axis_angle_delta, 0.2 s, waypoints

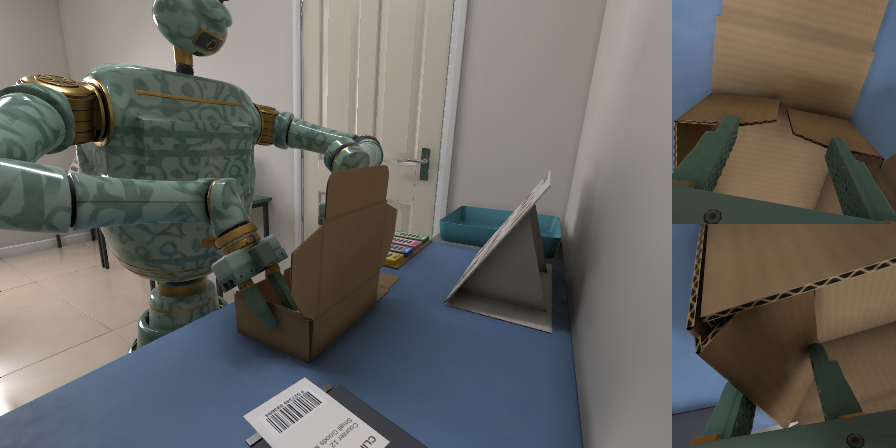R 495 -119 56, 55 10 -83, -5 99 9, 40. L 478 101 84, 2 0 -100, 100 3 2, 69. Base. Camera 841 -467 328, -55 80 -24, 82 57 2

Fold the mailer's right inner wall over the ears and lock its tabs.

right position: 0.4 -0.9 -1.8; rotation: -0.90 -0.43 0.03 9.2; gripper: 2.7
left position: 0.0 0.1 -1.2; rotation: 0.18 0.98 0.04 0.5; gripper: 7.0
base: 0.0 0.0 0.0
